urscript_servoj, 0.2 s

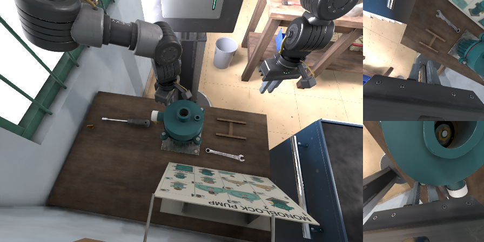R joints 103 9 -113 123 -65 0 -45, 392 -83 160, 0 -1 -100, 92 -40 0, 19. L joints 126 38 -120 133 -67 17 8, 406 258 281, 0 0 -100, 12 -99 0, 18. Torso joints 783. Base. Camera 770 -37 758, -45 1 -89, -1 100 1
servoj([1.8058, 0.1498, -1.9798, 2.1452, -1.1369, 0.0065, -0.7814]) # right
rq_move(211) # right
servoj([2.2062, 0.6684, -2.0863, 2.3247, -1.1647, 0.2902, 0.1419]) # left
rq_move(213) # left
set_torso([0.783])
set_base([0.000, 0.000, 0.0000])

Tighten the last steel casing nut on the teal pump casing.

servoj([1.8058, 0.1499, -1.9794, 2.1442, -1.1367, 0.0065, -0.7808]) # right
set_base([0.000, 0.000, 0.0005])
